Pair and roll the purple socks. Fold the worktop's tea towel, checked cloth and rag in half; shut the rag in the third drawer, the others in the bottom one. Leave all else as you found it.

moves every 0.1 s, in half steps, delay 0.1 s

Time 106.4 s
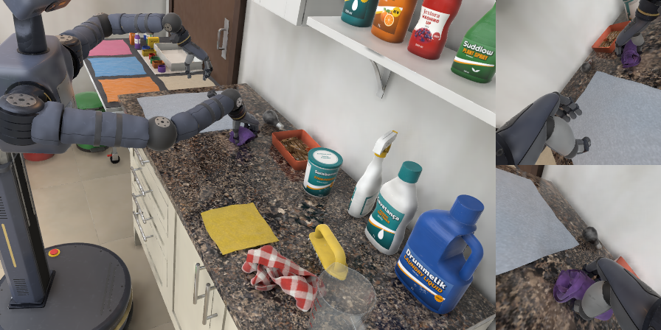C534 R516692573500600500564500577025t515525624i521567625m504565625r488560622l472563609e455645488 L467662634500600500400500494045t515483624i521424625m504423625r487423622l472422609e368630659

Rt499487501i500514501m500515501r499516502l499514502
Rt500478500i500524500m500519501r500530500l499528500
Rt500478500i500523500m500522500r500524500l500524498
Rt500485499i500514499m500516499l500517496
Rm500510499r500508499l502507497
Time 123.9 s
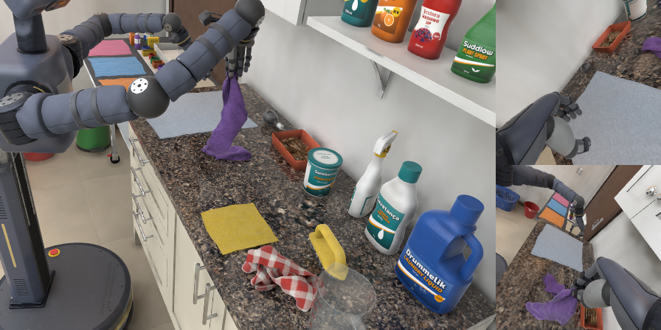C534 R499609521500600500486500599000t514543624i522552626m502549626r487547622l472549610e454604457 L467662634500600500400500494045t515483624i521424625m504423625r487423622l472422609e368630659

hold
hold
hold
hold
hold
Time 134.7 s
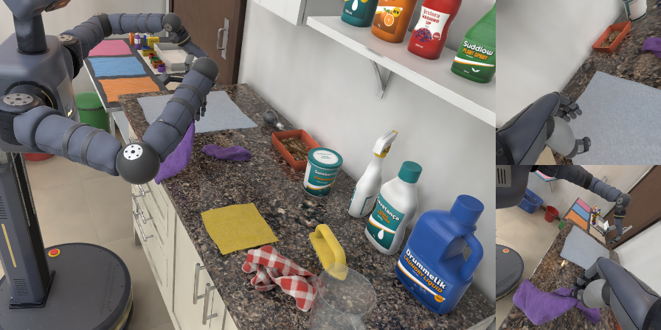C534 R472647520500600501469500595000t514543624i522552626m502549626r487547622l472549610e453632433 L467662634500600500400500494045t515483624i521424625m504423625r487423622l472422609e368630659

R517446453
R518446451
R521448447
R521450445
R520452443e490472483
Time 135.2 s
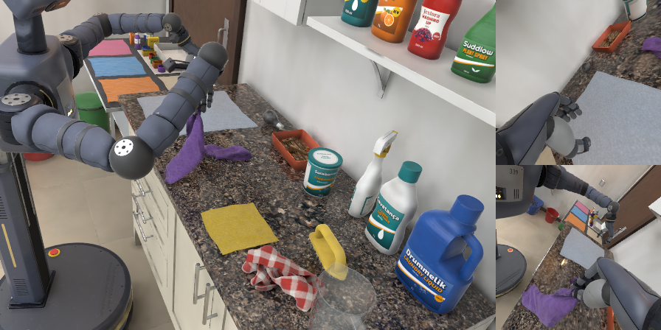C534 R477634508500600501469499595000t514543624i522552626m502549626r487547622l472549610e451627430 L467662634500600500400500494045t515483624i521424625m504423625r487423622l472422609e368630659

R520452441e488470483
R520452441
R519458445
R513474464
hold
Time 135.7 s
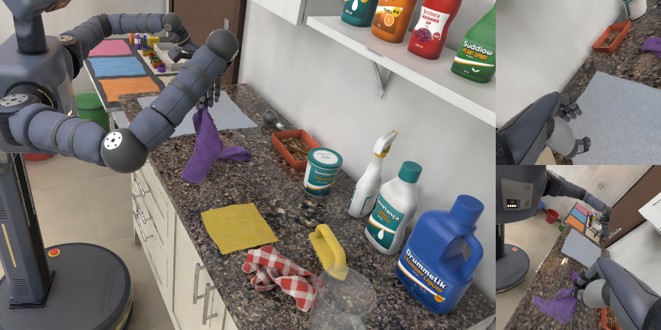C534 R482622492500600501469499595000t514543624i522552626m502549626r487547622l472549610e448620426 L467662634500600500400500494045t515483624i521424625m504423625r487423622l472422609e368630659

hold
hold
hold
hold
hold
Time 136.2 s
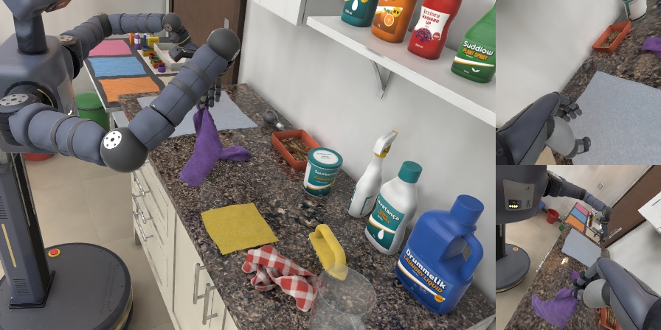C534 R482622492500600500469500595000t514543624i522552626m502549626r487547622l472549610e448620426 L467662634500600500400500494045t515483624i521424625m504423625r487423622l472422609e368630659

hold
hold
hold
hold
hold
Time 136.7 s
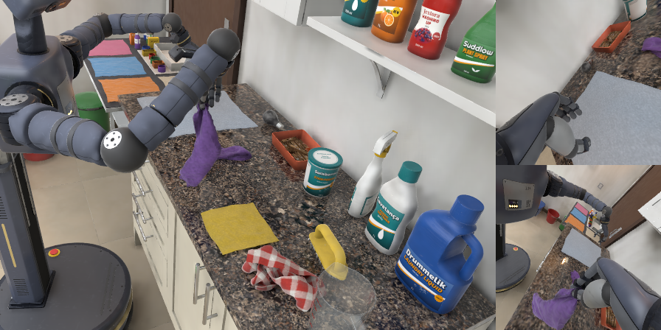C534 R482622492500600500469500595000t514543624i522552626m502549626r487547622l472549610e448620426 L467662634500600500400500494045t515483624i521424625m504423625r487423622l472422609e368630659

hold
hold
hold
hold
hold
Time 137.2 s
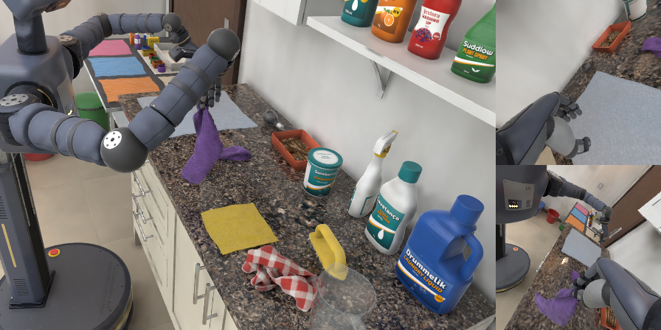C534 R482622492500600500469500595000t514543624i522552626m502549626r487547622l472549610e448620426 L467662634500600500400500494045t515483624i521424625m504423625r487423622l472422609e368630659

hold
hold
hold
hold
hold
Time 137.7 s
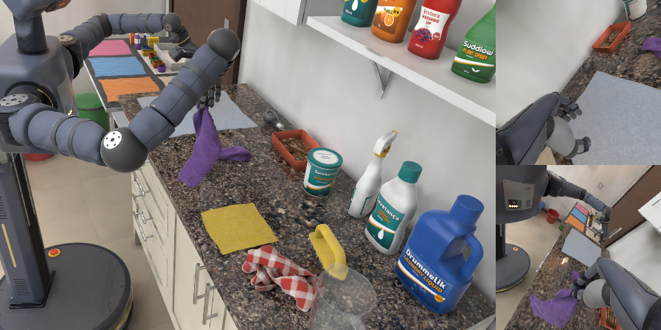C534 R482622492500600500469500595000t514543624i522552626m502549626r487547622l472549610e448620426 L467662634500600500400500494045t515483624i521424625m504423625r487423622l472422609e368630659

hold
hold
hold
hold
hold
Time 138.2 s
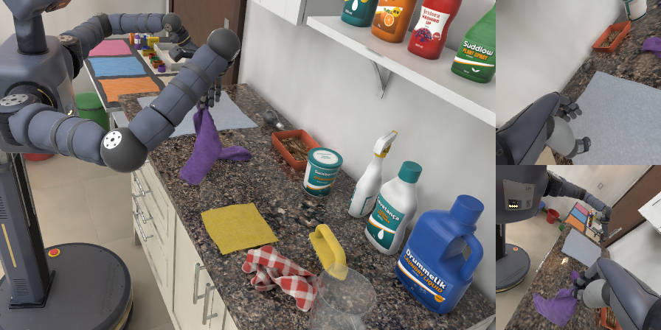C534 R482622492500600500469500595000t514543624i522552626m502549626r487547622l472549610e448620426 L467662634500600500400500494045t515483624i521424625m504423625r487423622l472422609e368630659

hold
hold
hold
hold
hold
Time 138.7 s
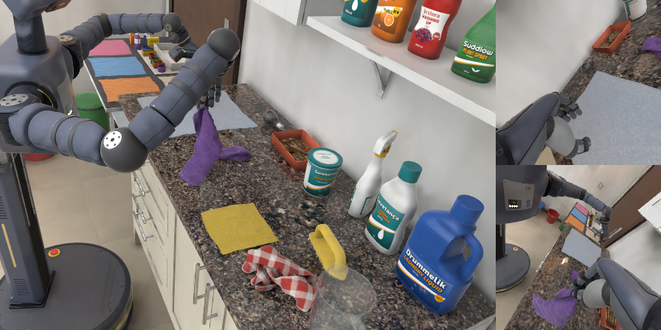C534 R482622492500600500469500595000t514543624i522552626m502549626r487547622l472549610e448620426 L467662634500600500400500494045t515483624i521424625m504423625r487423622l472422609e368630659

hold
hold
hold
hold
hold
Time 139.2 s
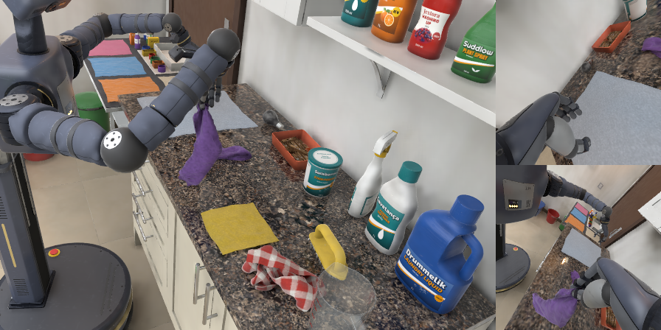C534 R482622492500600500469500595000t514543624i522552626m502549626r487547622l472549610e448620426 L467662634500600500400500494045t515483624i521424625m504423625r487423622l472422609e368630659

R501502496
R506520483500494500500
R513538470500490500500
R513548470500490500500
R508548481500494500500
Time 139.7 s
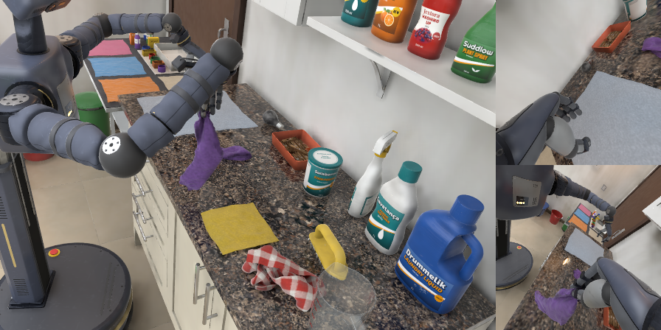C534 R484628487500600500464500593000t513543624i522552626m501549626r487547622l472549610e448624423 L467662634500600500400500494045t515483624i521424625m504423625r487423622l472422609e368630659

R500546498500496500500
R497544514
R494542525
R493542531e502512500
R490542533
